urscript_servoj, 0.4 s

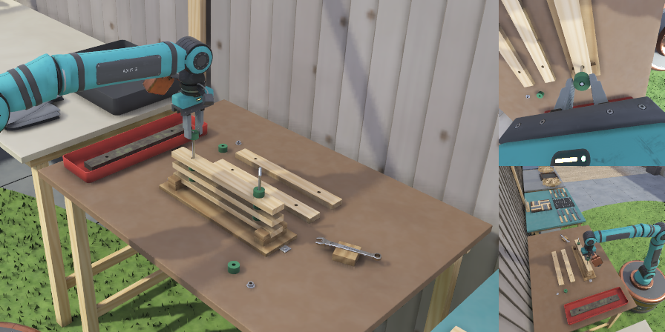R joints 22 8 86 0 86 -99, 694 -253 204, 0 0 -100, -98 22 0, 29. Camera -587 -1222 1052, 73 45 -51, 54 -84 3
servoj([0.3803, 0.1420, 1.4954, 0.0004, 1.5035, -1.7315])
rq_move(188)

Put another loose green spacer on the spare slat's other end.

servoj([0.3802, 0.1456, 1.5921, 0.0008, 1.4033, -1.7317])
rq_move(209)
